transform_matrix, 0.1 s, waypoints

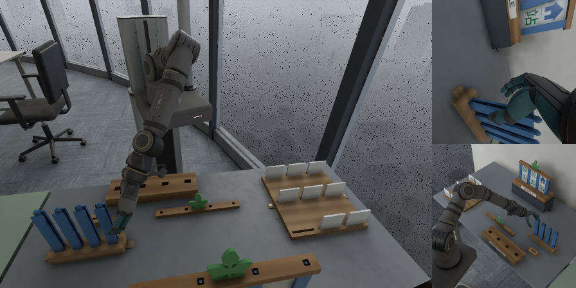R 552 -274 117, -16 -55 -82, 96 -29 0, 46, tips 13 10 105, 17 68 105, 3 68 105. Base. Camera 999 -217 625, -73 38 -57, 45 90 2
matrix: 0.234 0.959 -0.163 0.552 0.787 -0.285 -0.547 -0.274 -0.571 -0.001 -0.821 0.117; gripper: 0.046; thumb: 0.013 0.010 0.105; index: 0.017 0.068 0.105; middle: 0.003 0.068 0.105
base: 0.000 0.000 0.000

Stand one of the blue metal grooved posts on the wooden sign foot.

matrix: 0.235 0.959 -0.160 0.552 0.792 -0.284 -0.541 -0.275 -0.564 0.001 -0.826 0.115; thumb: 0.013 0.009 0.105; index: 0.017 0.069 0.105
